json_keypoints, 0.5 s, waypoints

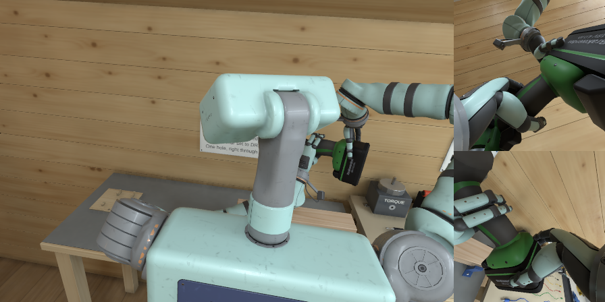R 480 -238 439, -6 -20 -98, 93 -36 2, 77, tips 12 0 105, 17 95 101, 3 83 106. L 538 -158 425, 84 -50 21, 14 -16 -98, 36, tips 15 -11 103, 19 -63 105, 4 -55 103. Base. Camera -323 19 776, 89 12 -43, 16 -99 5
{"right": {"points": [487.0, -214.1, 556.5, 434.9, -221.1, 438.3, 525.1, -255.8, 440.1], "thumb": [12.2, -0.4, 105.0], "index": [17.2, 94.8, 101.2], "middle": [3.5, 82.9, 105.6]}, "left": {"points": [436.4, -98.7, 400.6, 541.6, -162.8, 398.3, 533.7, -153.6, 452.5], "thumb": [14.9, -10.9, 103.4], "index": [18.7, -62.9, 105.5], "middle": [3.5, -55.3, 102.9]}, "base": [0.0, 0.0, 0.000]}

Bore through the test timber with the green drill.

{"right": {"points": [487.2, -214.1, 555.7, 440.1, -223.0, 438.3, 516.4, -252.8, 438.5], "thumb": [15.4, 49.1, 97.4], "index": [16.5, 43.3, 102.3], "middle": [3.7, 62.9, 104.2]}, "left": {"points": [434.2, -96.4, 399.2, 539.7, -160.8, 396.1, 530.7, -151.0, 453.8], "thumb": [14.9, -8.3, 103.5], "index": [18.7, -65.2, 105.6], "middle": [3.4, -56.0, 102.5]}, "base": [0.0, -0.1, 0.000]}
